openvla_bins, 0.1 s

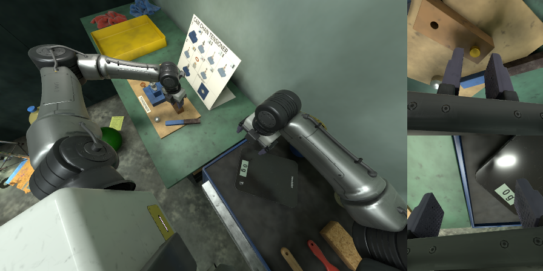R 170 12 473, 0 40 92, 63 71 -31, 94. L -132 -165 685, 0 40 92, 86 47 -21, 30. Base. Camera 638, 0 -40 -92

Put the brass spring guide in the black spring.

128 128 128 128 128 128 255 128 129 130 128 128 128 83 128 128 128
